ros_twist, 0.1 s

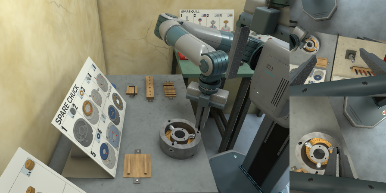R 476 17 106, 0 0 -100, -67 74 0, 7. L 527 221 414, 0 0 -100, 0 100 0, 128. Base. Camera 846 473 648, -25 -76 -59, -95 32 0

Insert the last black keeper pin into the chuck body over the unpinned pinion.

right_twist: {linear: {x: -0.002, y: 0.003, z: -0.019}, angular: {x: 0.00, y: 0.00, z: 0.00}}
right_gripper: {position: 0.000}
left_twist: {linear: {x: 0.000, y: 0.000, z: 0.000}, angular: {x: 0.00, y: 0.00, z: 0.00}}
left_gripper: {position: 0.128}
cmd_vel: {linear: {x: 0.000, y: 0.000}, angular: {z: 0.00}}
